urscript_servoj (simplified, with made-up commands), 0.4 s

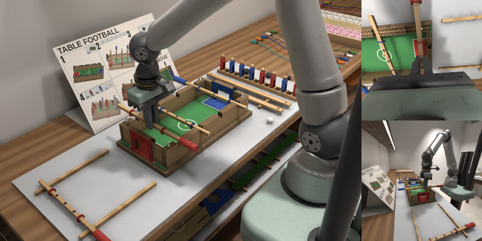R joints 10 19 37 114 -15 51 36, 454 160 133, 1 0 -100, 2 100 0, 9. Torso joints 430. Base. Camera -188 711 715, 57 -59 -57, -74 -67 -4
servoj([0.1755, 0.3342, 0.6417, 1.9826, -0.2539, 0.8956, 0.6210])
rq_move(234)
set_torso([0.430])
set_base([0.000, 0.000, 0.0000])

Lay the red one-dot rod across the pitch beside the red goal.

servoj([0.2153, 0.3387, 0.6172, 2.0303, -0.2625, 0.8445, 0.5735])
rq_move(255)
